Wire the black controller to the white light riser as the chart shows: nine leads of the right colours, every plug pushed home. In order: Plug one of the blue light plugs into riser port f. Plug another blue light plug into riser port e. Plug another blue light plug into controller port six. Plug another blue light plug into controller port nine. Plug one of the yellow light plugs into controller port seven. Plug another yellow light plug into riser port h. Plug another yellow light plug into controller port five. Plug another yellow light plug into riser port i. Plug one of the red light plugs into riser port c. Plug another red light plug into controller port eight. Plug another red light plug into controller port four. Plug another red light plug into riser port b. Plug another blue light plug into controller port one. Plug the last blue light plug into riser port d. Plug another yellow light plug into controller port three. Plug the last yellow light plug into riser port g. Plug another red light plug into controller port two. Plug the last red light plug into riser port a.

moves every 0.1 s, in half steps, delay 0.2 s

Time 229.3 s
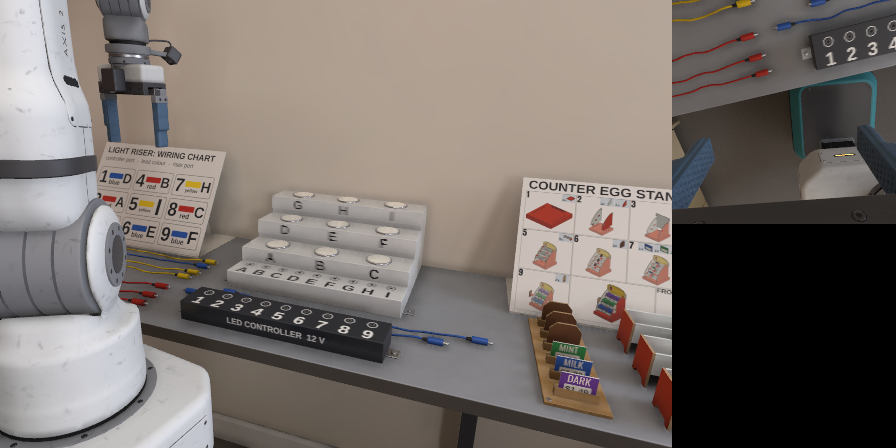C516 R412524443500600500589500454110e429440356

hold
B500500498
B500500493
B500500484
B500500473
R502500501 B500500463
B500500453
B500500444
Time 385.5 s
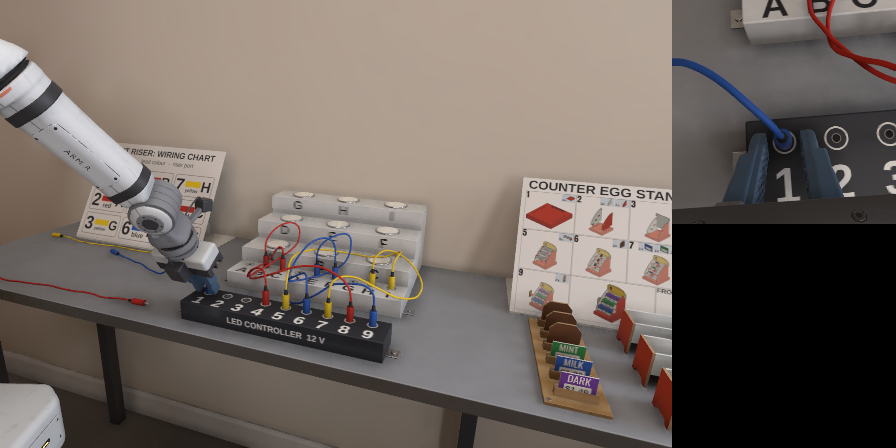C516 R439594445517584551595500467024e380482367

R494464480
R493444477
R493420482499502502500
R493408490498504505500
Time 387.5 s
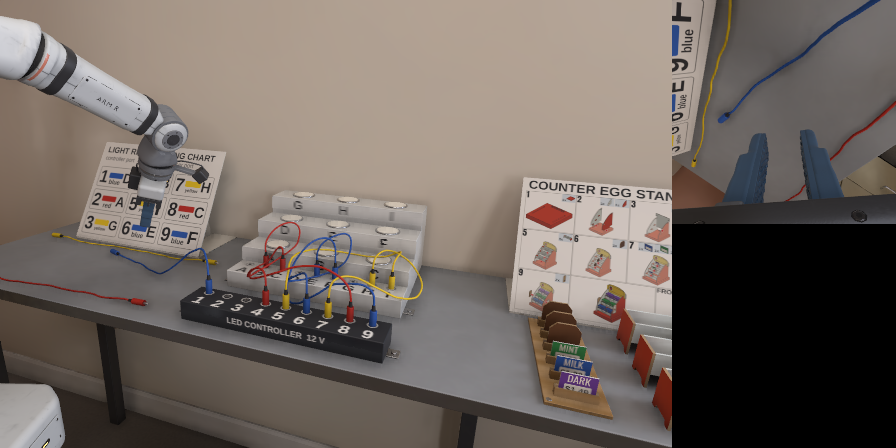C516 R392571482458584534504539408024e380486383

R425530578490536542500
R426534577490536542500
R429536576492536542500
R432540573492536542500
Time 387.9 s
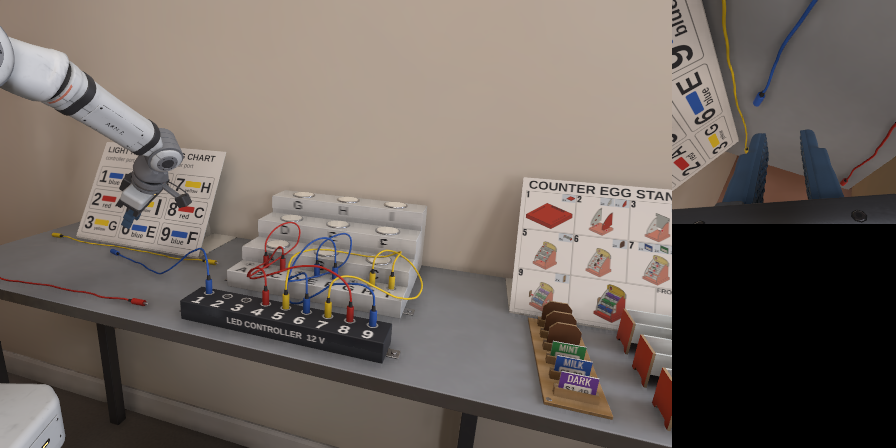C516 R378577496445574539474529408024e381492396

R439544569491534540500
R445548563490534537500
R455550552492530533500
R467552540495522526500
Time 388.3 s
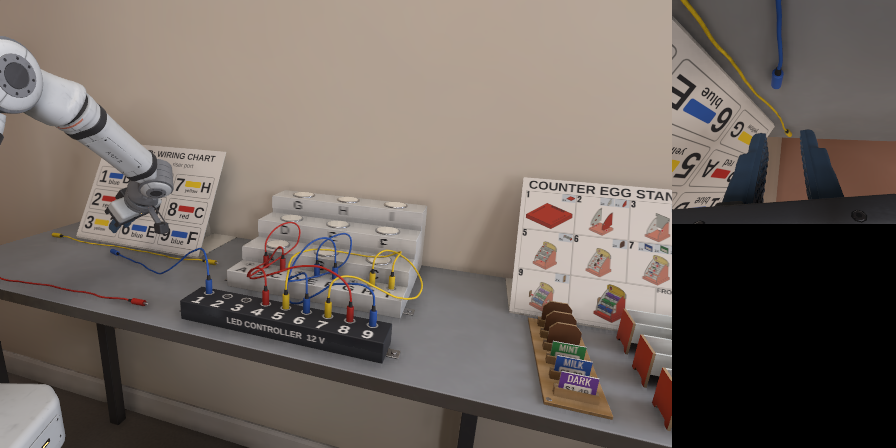C516 R364586511437560549446510417024e380499408

R480542526498514514500
R490530513499508506500
R496514505
hold
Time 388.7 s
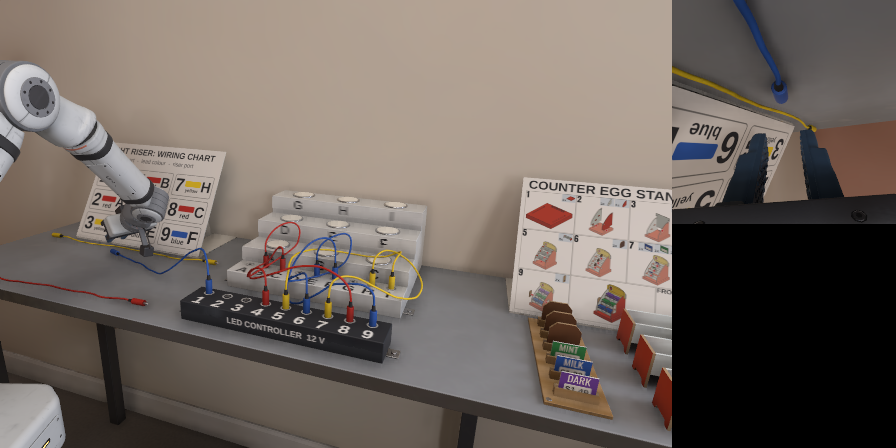C516 R359595517435553554436500423024e380504416

hold
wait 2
R496510505500498500500
R491522509500496500500
R491532511
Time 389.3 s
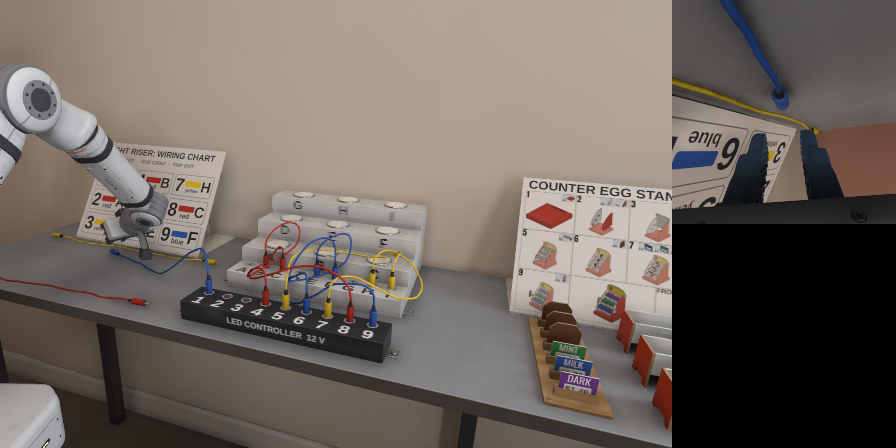C516 R359596518435553555436500424024e380505417

R492534507500498500500
R496528505500498500500
R499522502
R500510500
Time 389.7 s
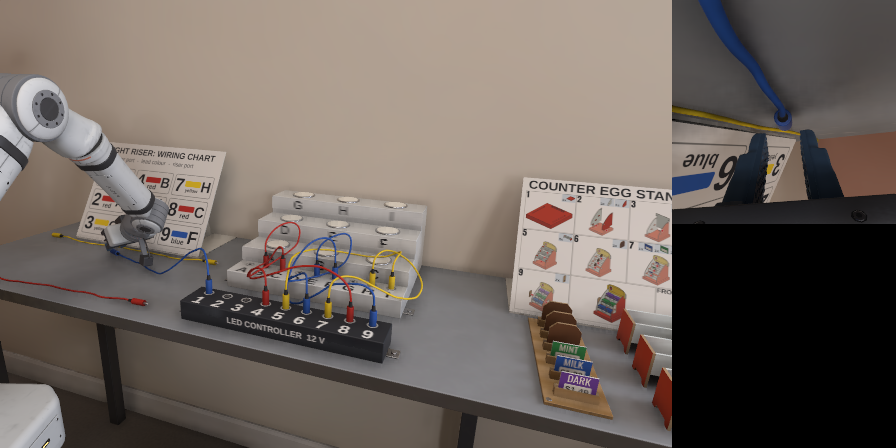C516 R357603520434553553437500422024e380510421

hold
hold
R500500500500500500476
hold
hold
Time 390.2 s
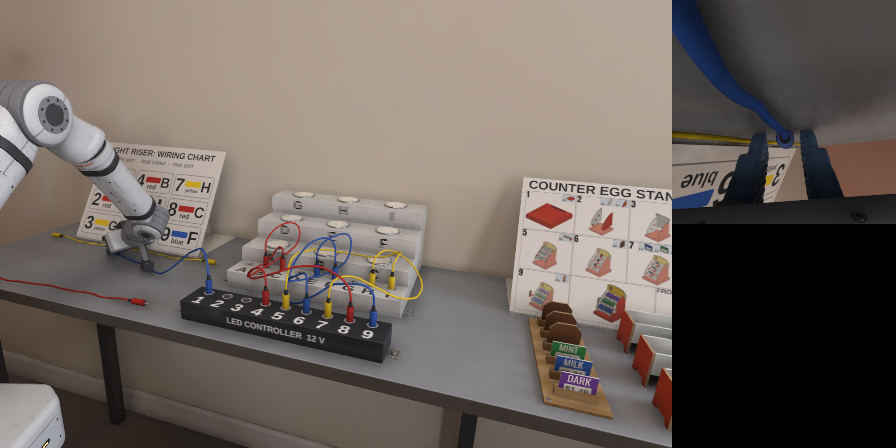C516 R357605520434553553438500422024e380510422

hold
hold
hold
hold
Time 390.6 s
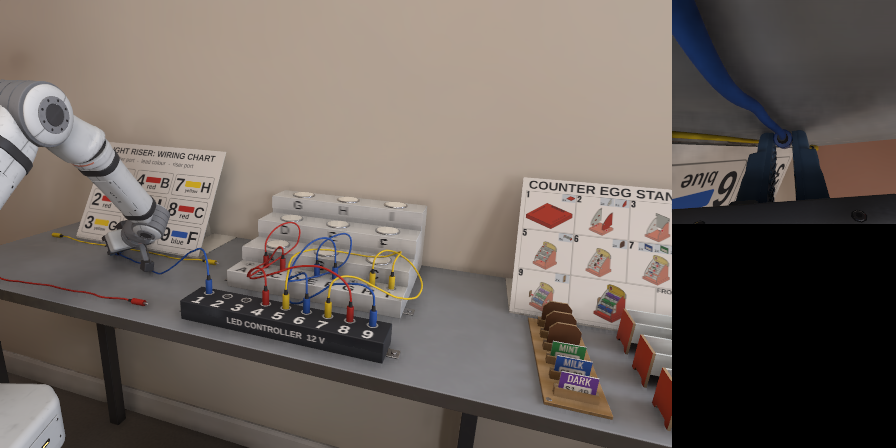C516 R357605520434553553438500422012e380510422

hold
R501488498
R503472497501498498500
R514446493503494493500
R527426488504488486500
R547416479506480476500
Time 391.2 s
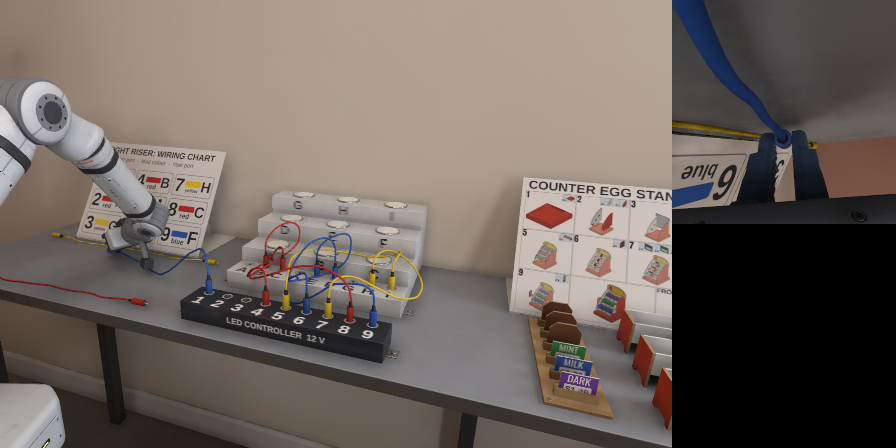C516 R357601519434554552439501421012e380507419

R564418474509474469500
R580426468509470465500
R589434463510468463500
R596442462510468463500
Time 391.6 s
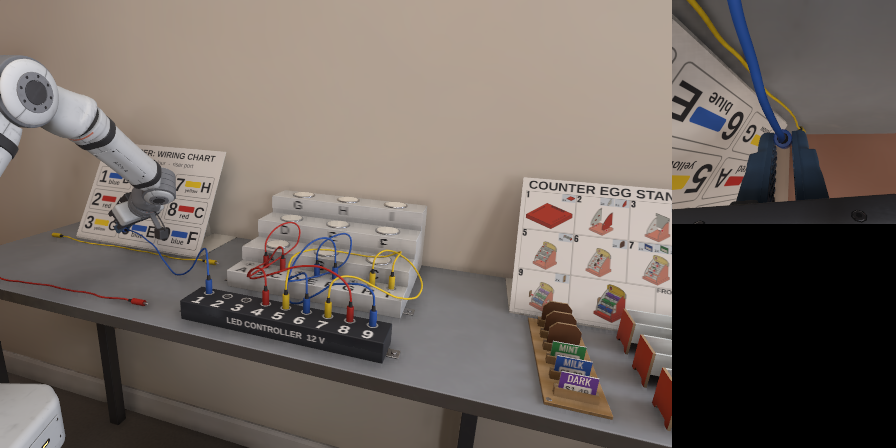C516 R369583515437563546453516413012e383500409

R599448461510470463500
R603454461510470463500
R606458460509470465500
R608462459509470465500
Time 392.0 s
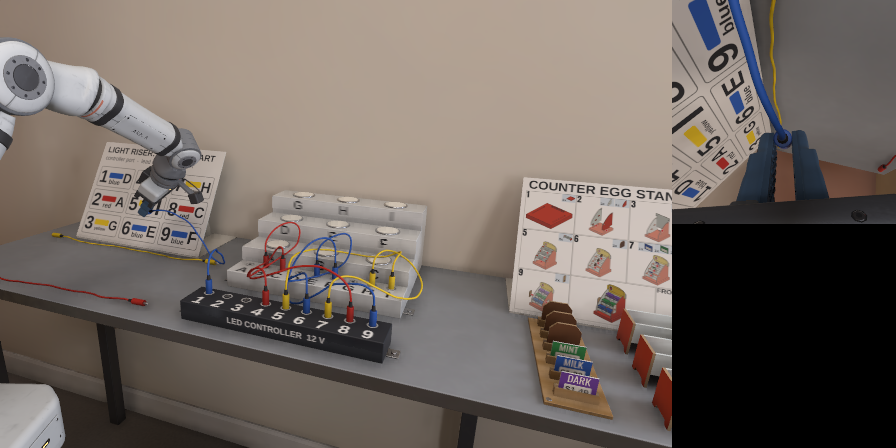C516 R389571506447576537481532407012e387496402

R608466459511470466500
R608468459511470466500
R610472459510470463500
R612476460510470463500
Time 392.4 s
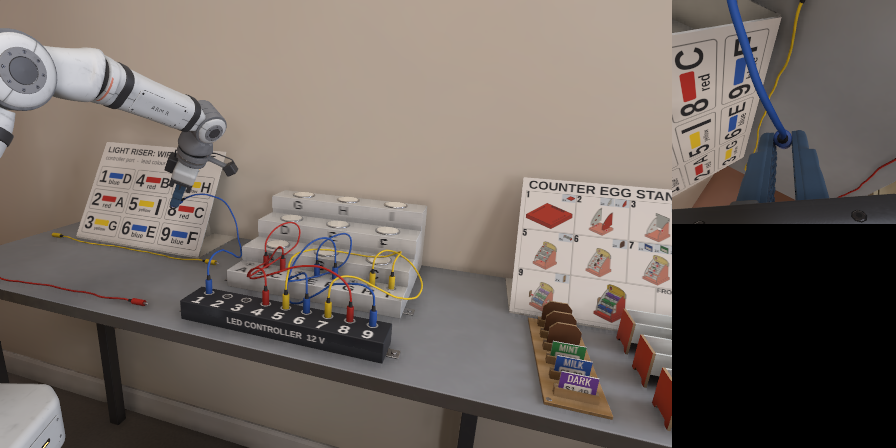C516 R412563497460585533511540409012e392495398

R613478458510468463500
R615480459510468463500
R614484461511468461500
R614488461512468459500
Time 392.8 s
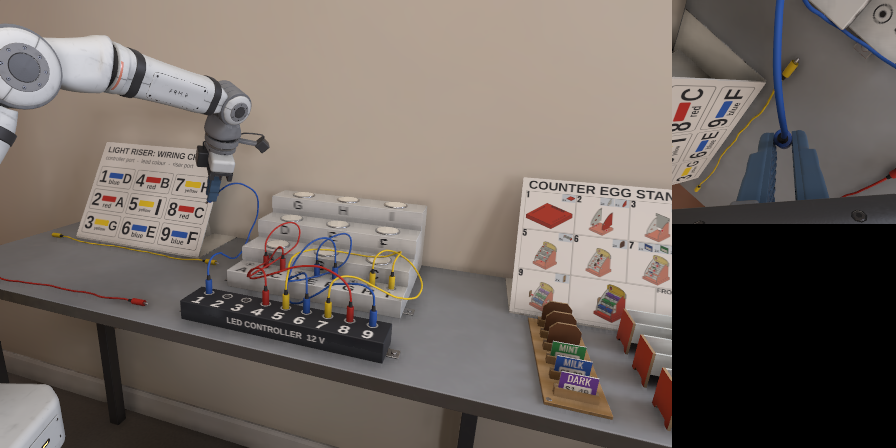C516 R437558488476591533542540418012e396495394

R611492462512466459500
R606496464512466459500
R600502468512466459500
R589510472512466457500
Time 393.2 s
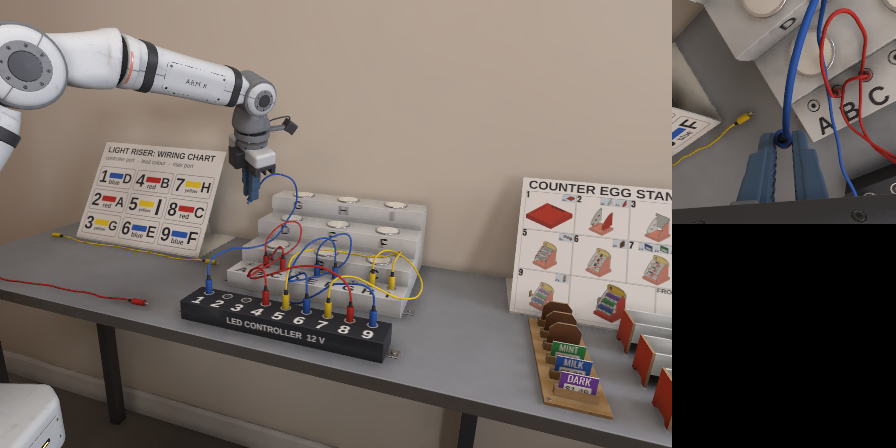C516 R461555479495593537571530436012e401494390

R576522477512468459500
R555540485512472464500
R536558492509476471500
R520580496506484481500
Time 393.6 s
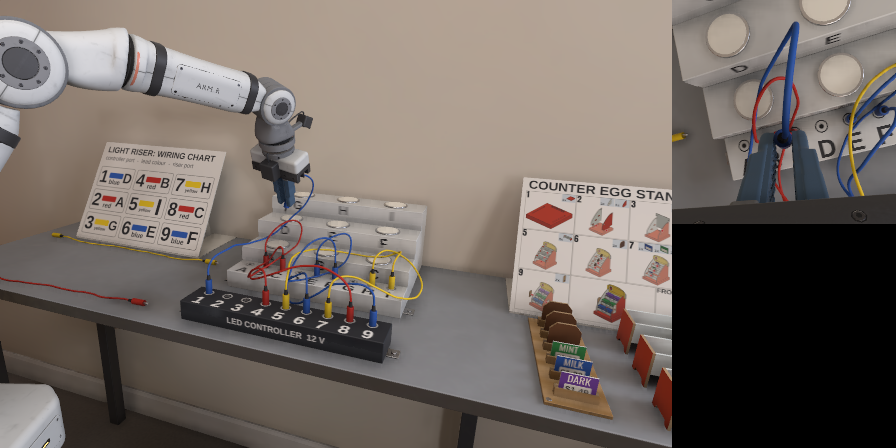C516 R479558473511588545590510457012e403494385

R507598499502492490500
R502596501
R499584502
R498558499
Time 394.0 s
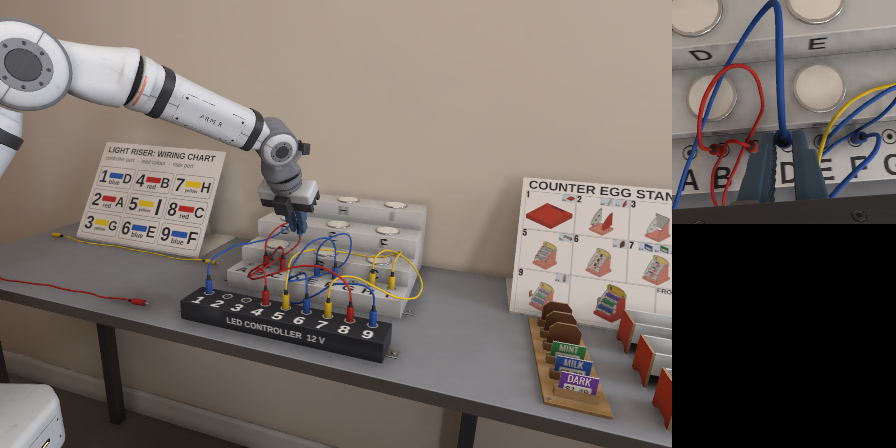C516 R482576473517585550595500467012e406496387

R498534499
R498512499
hold
hold
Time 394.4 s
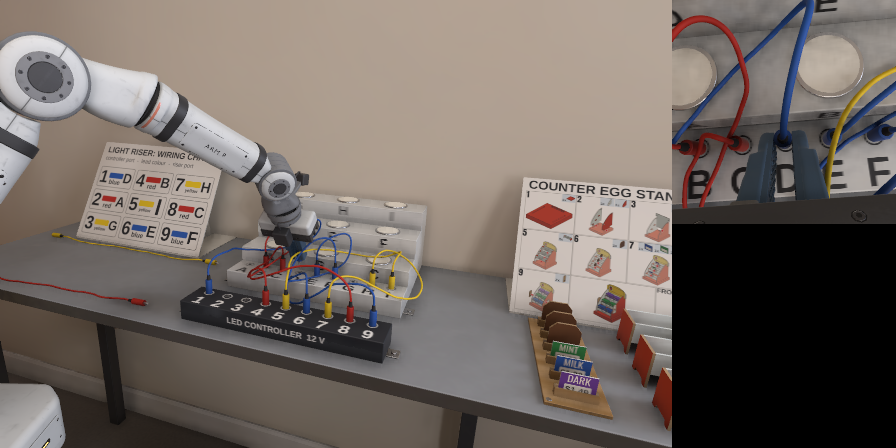C516 R482587473517585550594500467012e408498389

hold
R502508501
R502516501
R502518501
R500514500
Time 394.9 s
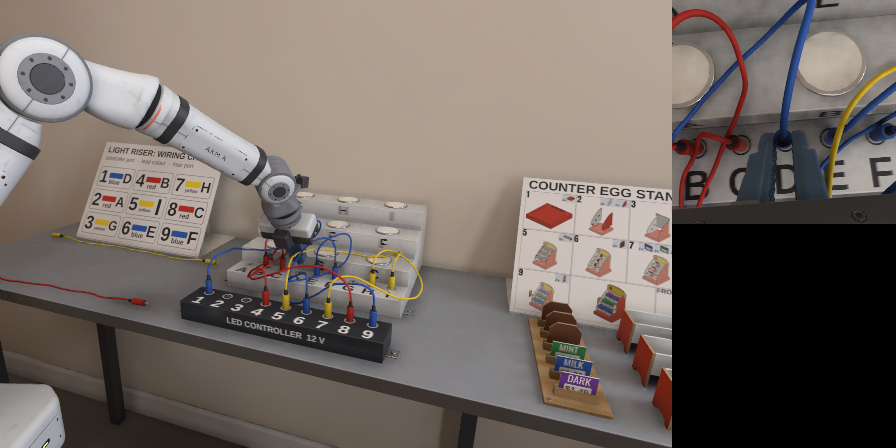C516 R483589473517585550595500467012e409498390

R500514500
R500518500
R498522499
R500528500
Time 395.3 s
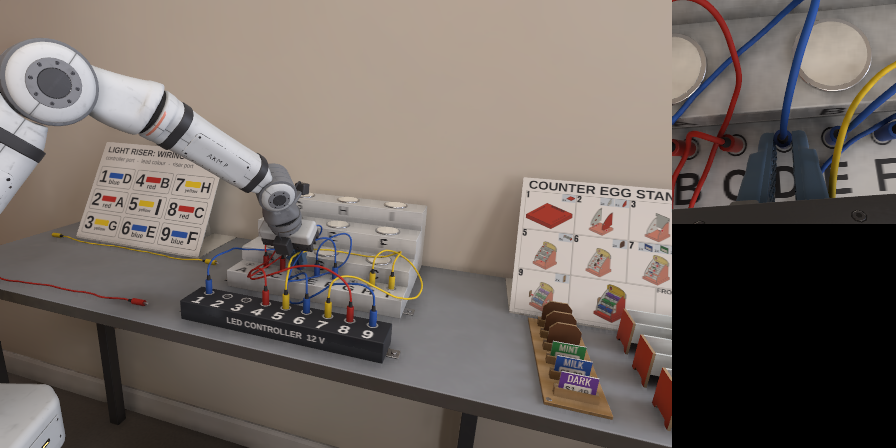C516 R482592473517585550595500467012e410499390

R500526500
R500520500
R501506498
R501498498
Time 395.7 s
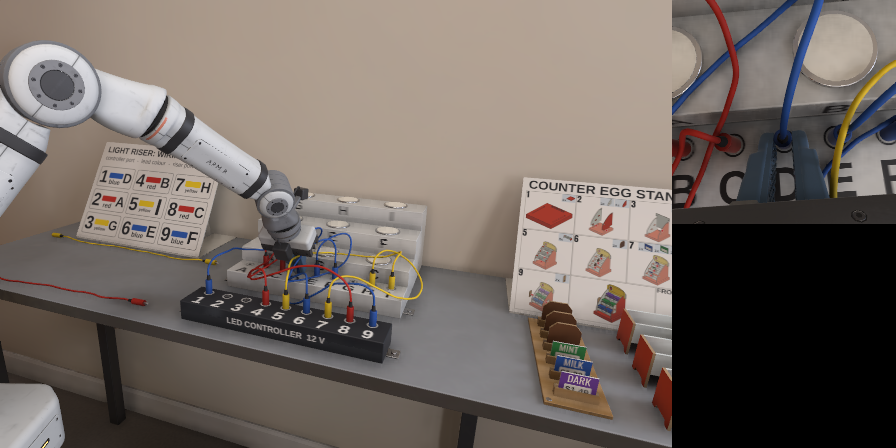C516 R482594473518584551594500467012e410500391

R501496498
R501496498500500500500
hold
hold
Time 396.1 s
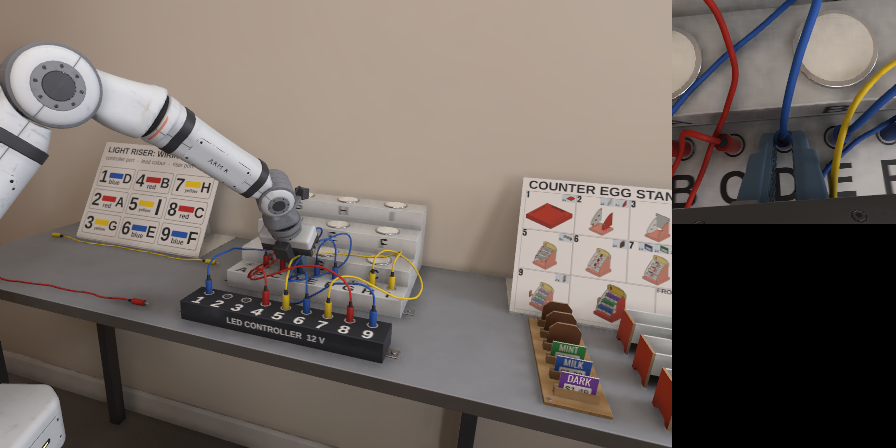C516 R482594473517585550595500467012e410500391

R501496498500500500513
hold
hold
hold
hold
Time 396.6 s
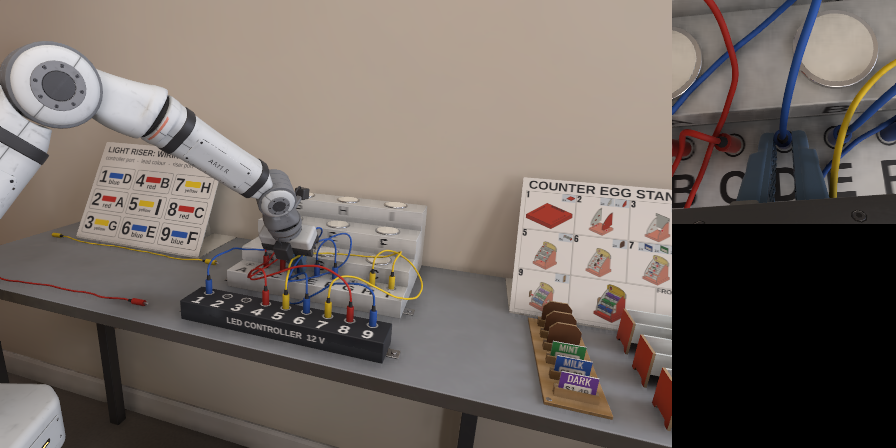C516 R483594473517585550595500467020e410500391

hold
R498498499
R496494494
R495484487
R494464480
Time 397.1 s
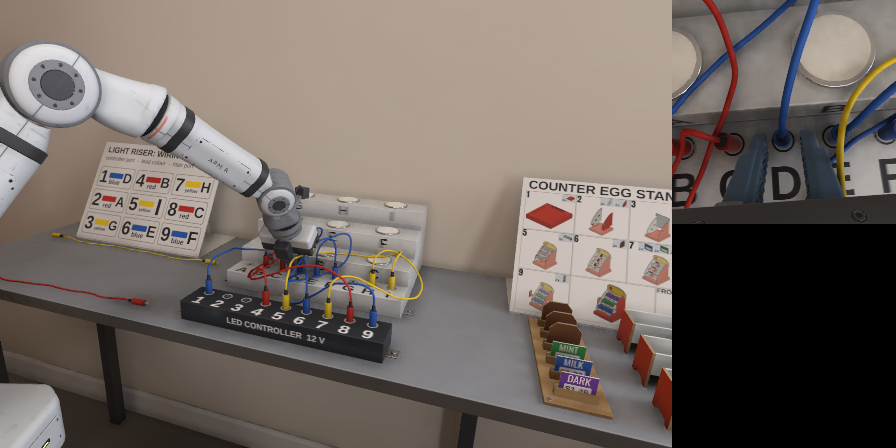C516 R482593472517585550595500467025e410499390

R491444476
R493422482
R496404489498500499500
R495400496495494498500
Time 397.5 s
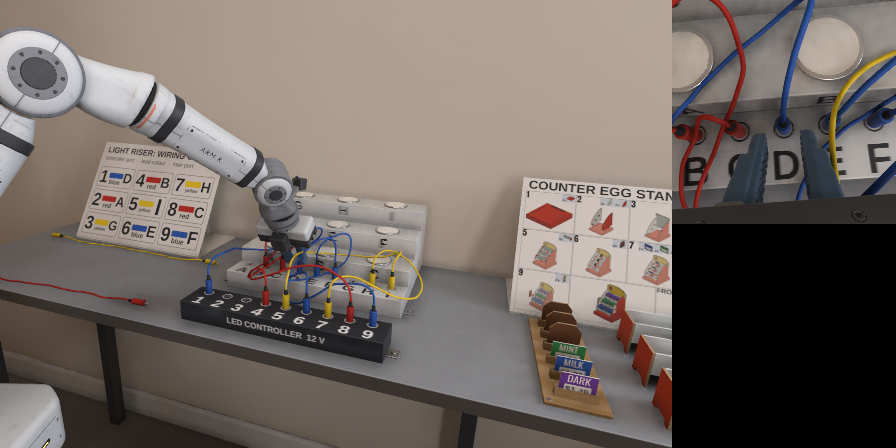C516 R481584468517585550595500467025e405494385

R493408501490488493500
R486426507482480487500
R477444512473472481503
R468460517470466480500
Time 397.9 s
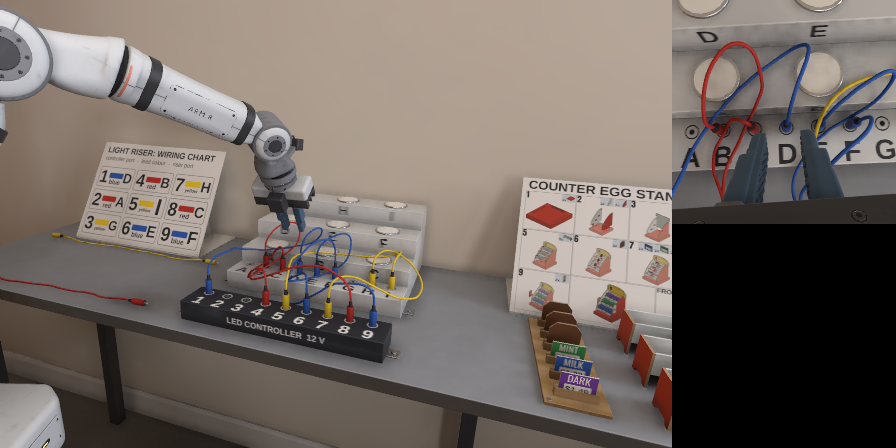C516 R479563468518588545597493476025e400491382

R462470522468464479500
R455478528468464479500
R449484530468464479500
R447488531468464479500
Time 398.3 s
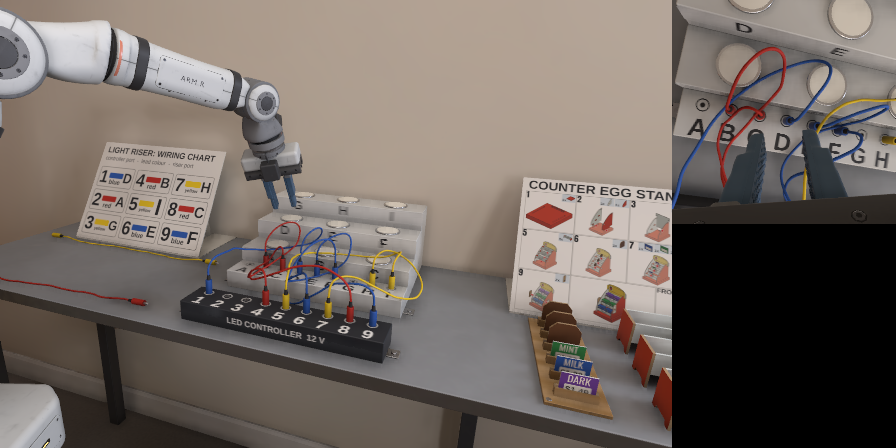C516 R473556472521593531597477501028e396492387

R445492535468464479500
R442498536468464479500
R442502537468464479500
R439508538468462479500
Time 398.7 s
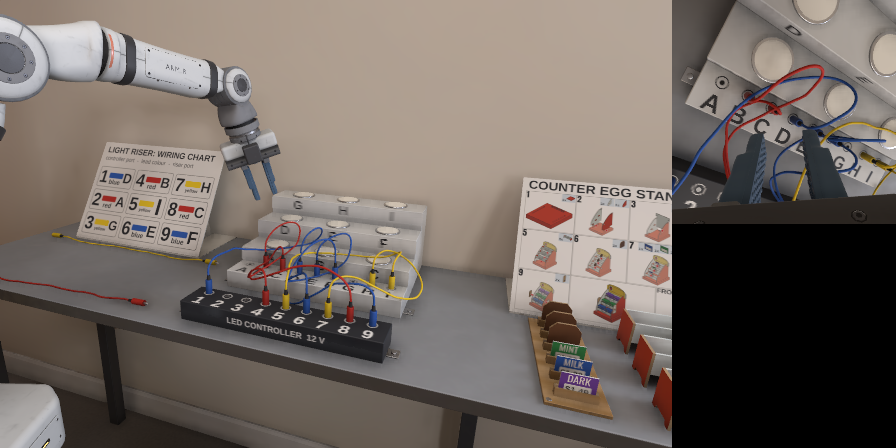C516 R461553479530594515588467534028e391493394

R438512540469462477500
R439518538469464477500
R441524539468464479500
R440530541468464479500
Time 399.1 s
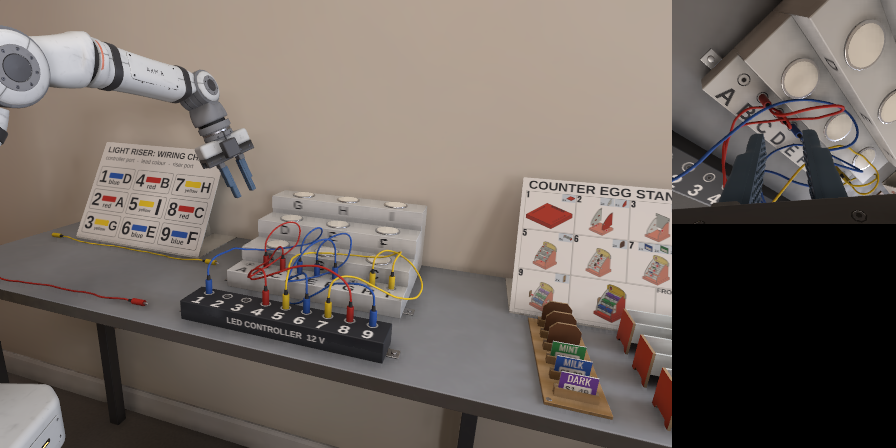C516 R448555487543590502568466565028e385496402

R442536542468464479500
R443546540468464479500
R445556539468464479500
R450568534470464478500
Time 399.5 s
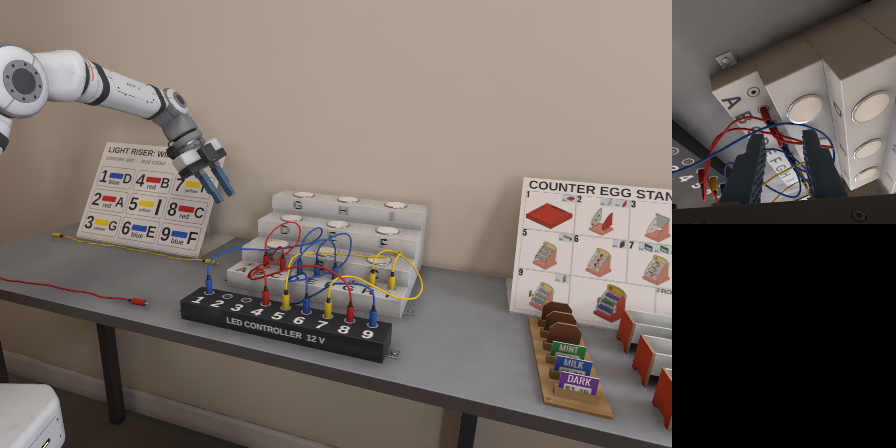C516 R436562496557582495543476587028e379501412

R455576532471466481500
R464582528474472484500
R472584523482478487500
R481578513489486491500
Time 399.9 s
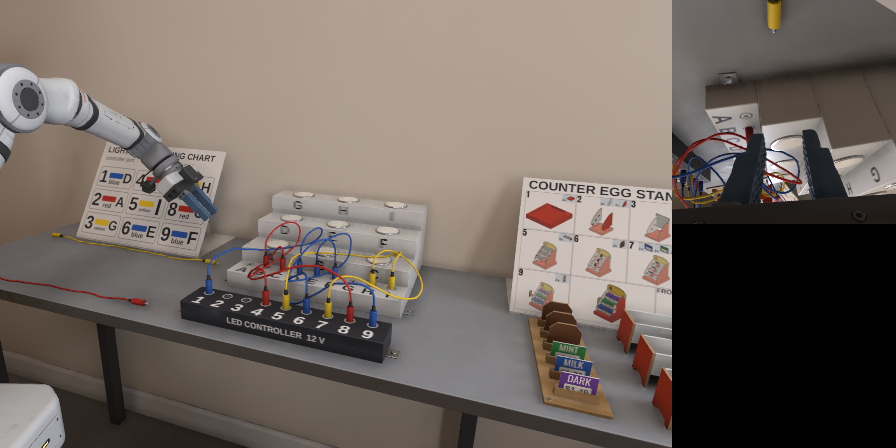C516 R425577504570571493516493598028e372508421

R489566506495494496500
R494550504498498499500
R497532501
R499514502
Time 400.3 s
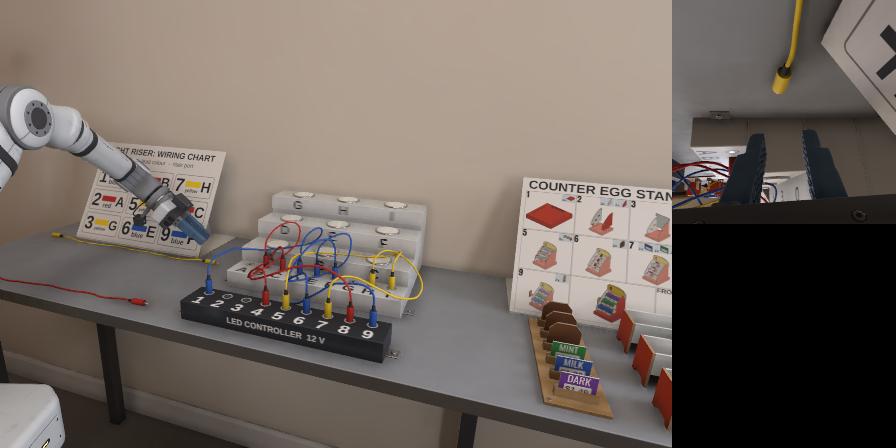C516 R422593506574567494508500600028e371514427

R500504500
hold
hold
R509510500500492500500
R515520500500486500500
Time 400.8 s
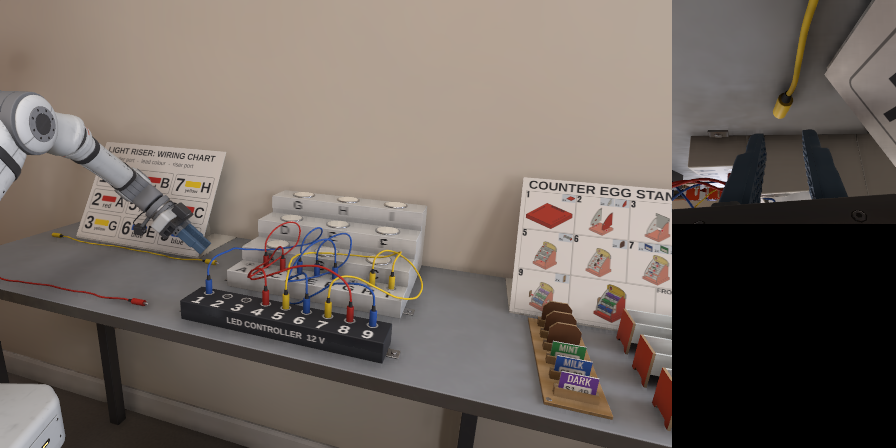C516 R421596507574567494507500600028e371515427

R518530499500486500500
R514532498502486501500
R510530498
R504520500
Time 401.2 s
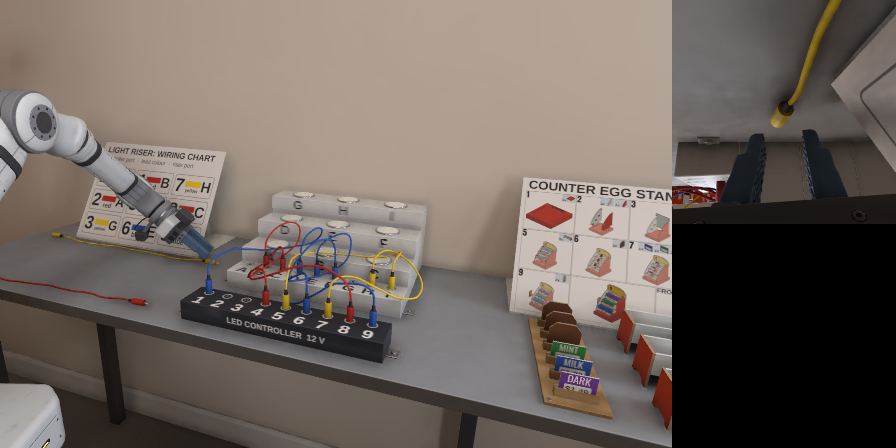C516 R424601507575567501499500600028e372514427

R499512502
hold
R500500500500500500472
hold
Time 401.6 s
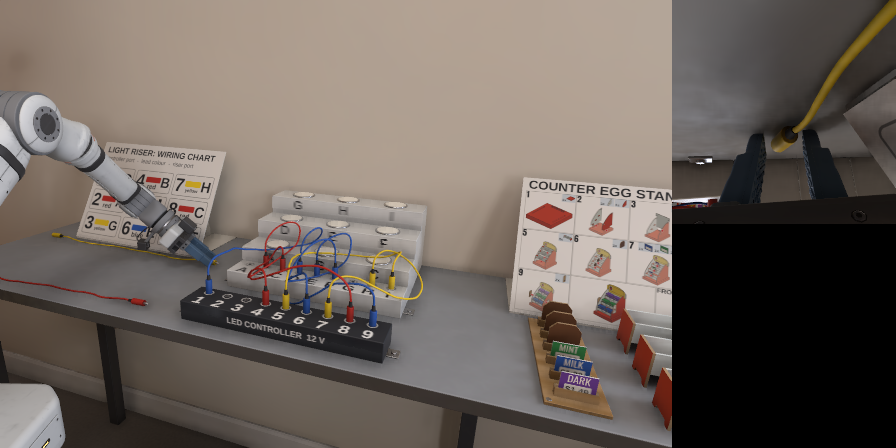C516 R425605507574567503496500600028e373515427

hold
hold
hold
hold
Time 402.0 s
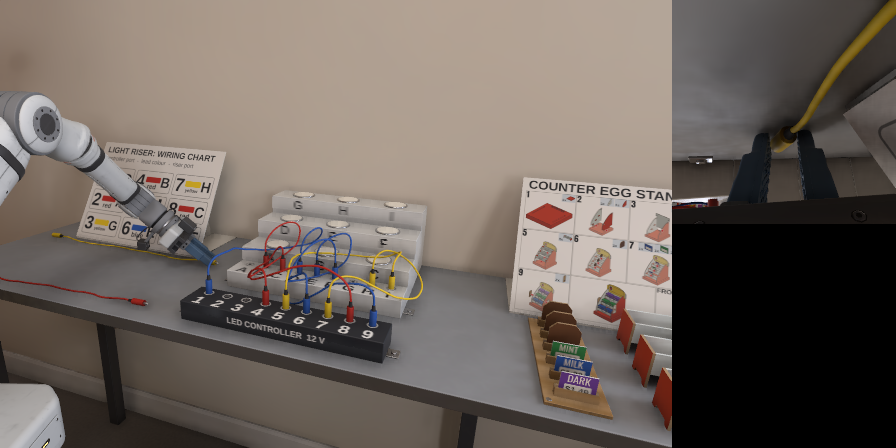C516 R425605507574567503496500600013e373515427

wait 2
R501488498
R501472498
R502444495503502503500
R506420492508508506500
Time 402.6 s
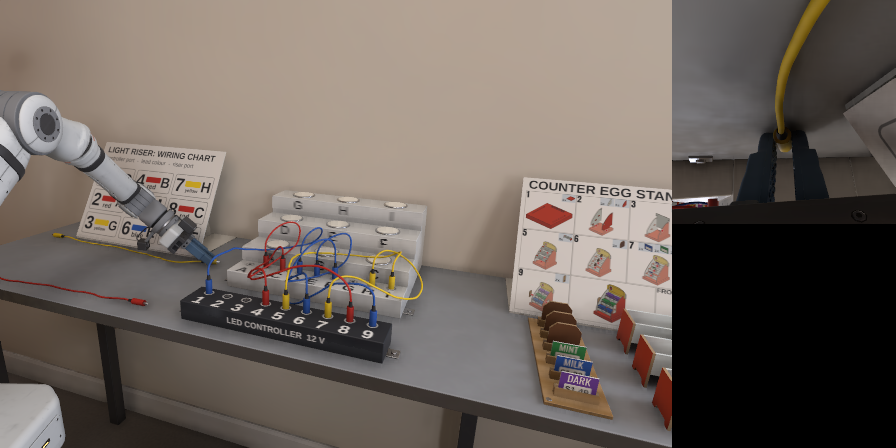C516 R425602506574567503496500600012e373513426

R512404483515516511500
R515398476521524516500
R521402468528528521500
R525410459531532525500
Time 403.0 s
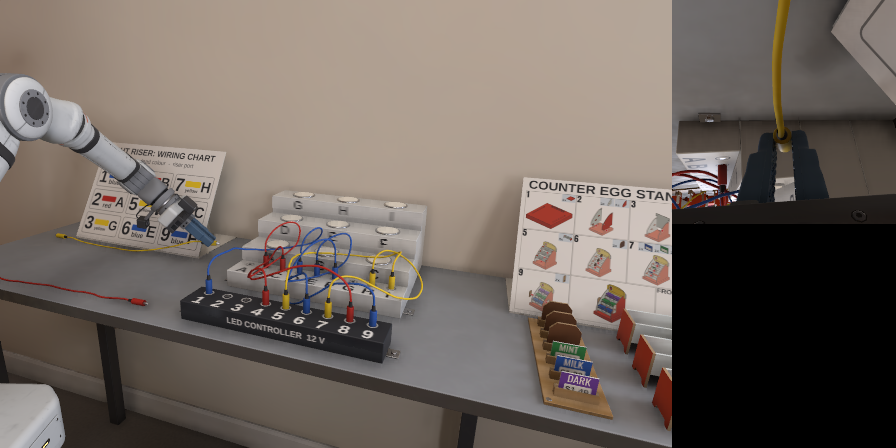C516 R427586504570571503505491600012e374504417

R530422452532534525500
R533432447532534525500
R533442440531534525500
R533450436532534525500
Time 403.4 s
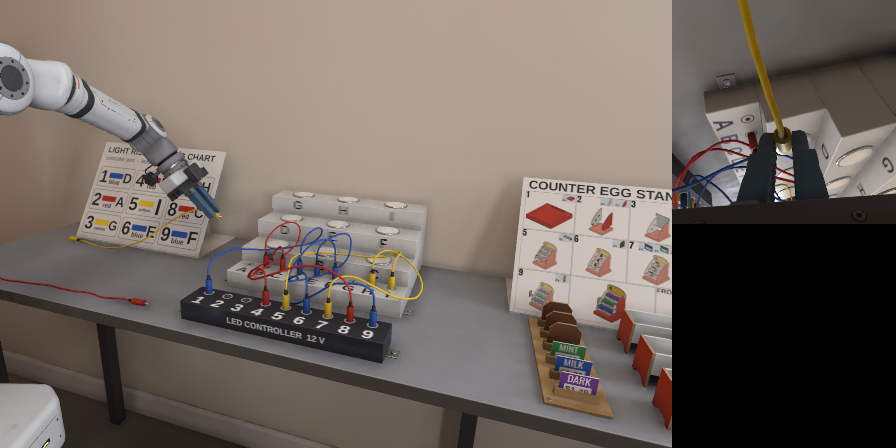C516 R433566493556583506535470589012e378494402

R531458431532534525500
R531462426532534525500
R532468424532534525500
R531474420532534525500
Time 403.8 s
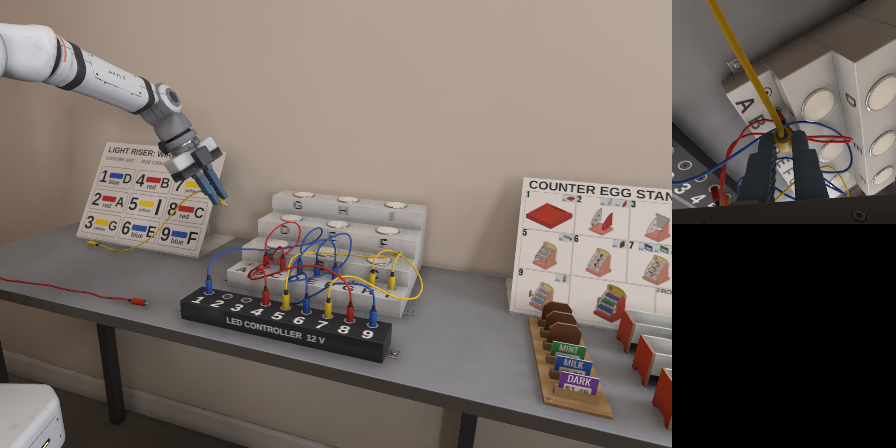C516 R439557480544589514558460571012e379487386

R530480419531534525500
R528484418531534525500
R528490423532534525500
R531494426532534525500
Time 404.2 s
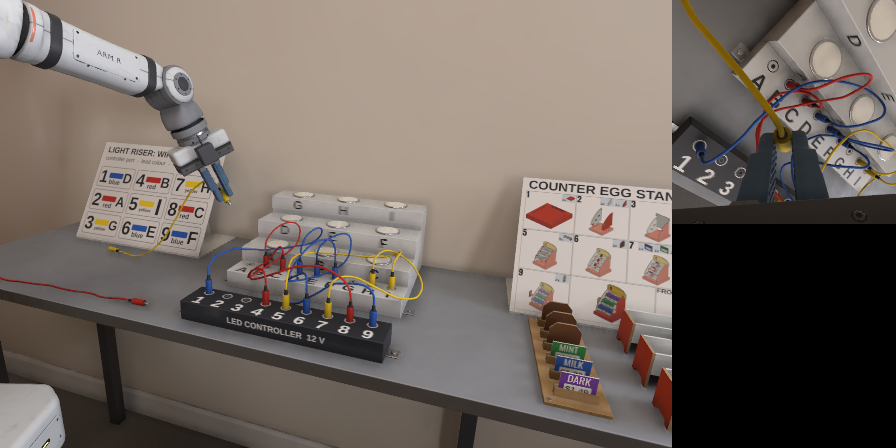C516 R446552463532591526581459542012e376482369

R529500434532534525500
R529504441532534525500
R530510448531534523500
R529516456531534523500
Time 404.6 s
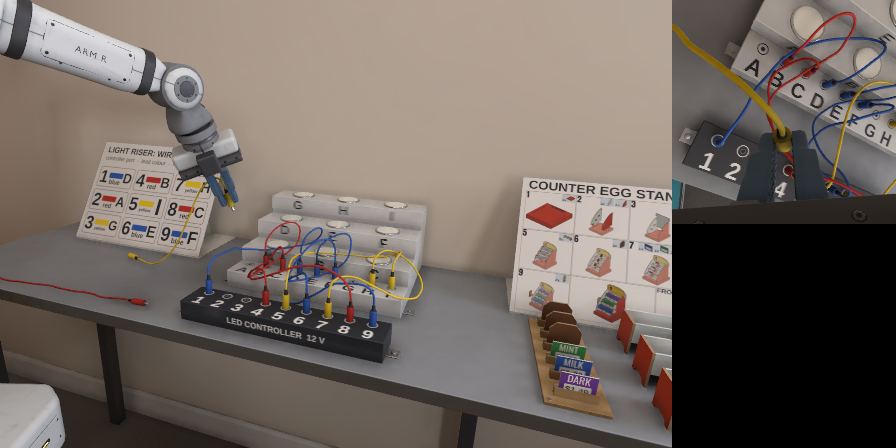C516 R452552448524588542595470510012e372480359

R524524465531534525500
R519534473531532525500
R514556482524526520500
R509574491518520513500
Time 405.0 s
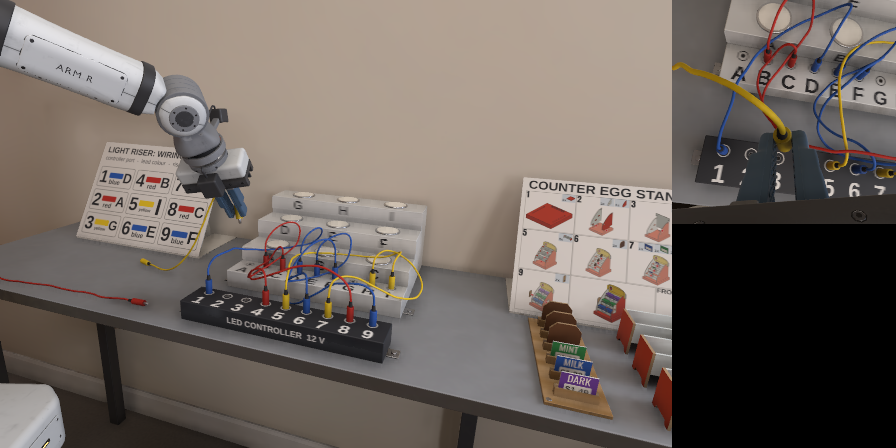C516 R457556439521580556597488480012e372480356

R503590497512512508500
R501598498
R502590501
R501572503
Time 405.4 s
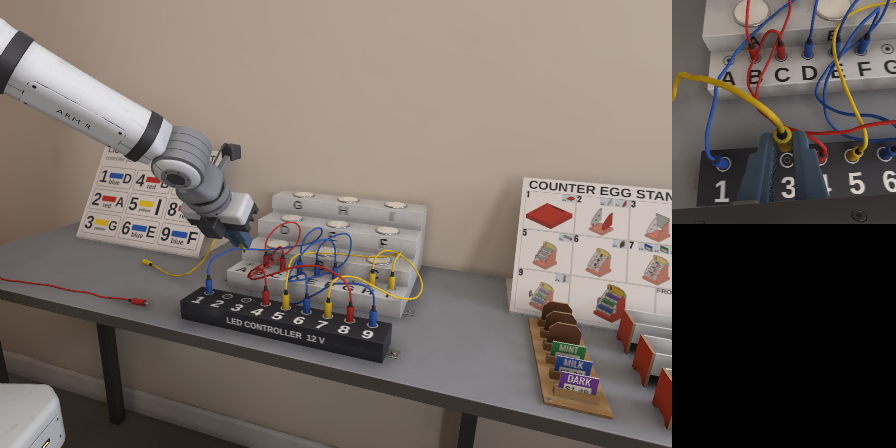C516 R459575437522575563595500467012e379481360

R500546504
R500526504
R501510503
hold
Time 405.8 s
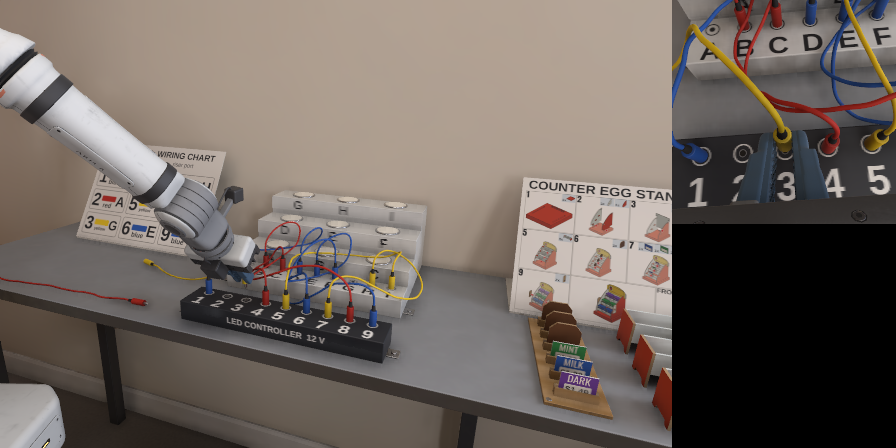C516 R459586438522575563595500468012e385483364

hold
hold
R497508501
R496518500
